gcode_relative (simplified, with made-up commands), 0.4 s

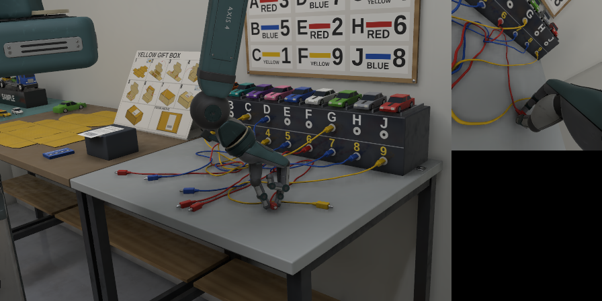R 448 -99 15, -1 -9 -100, 99 -16 1, 0, tips 17 36 125, 16 58 126, 7 44 65. Base. Camera -28 -909 407, 41 87 -28, 89 -44 -7

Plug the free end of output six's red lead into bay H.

G91 G1 X0.3 Y1.1 Z-0.7 A-14.6 B1.5 C19.2 S0.0
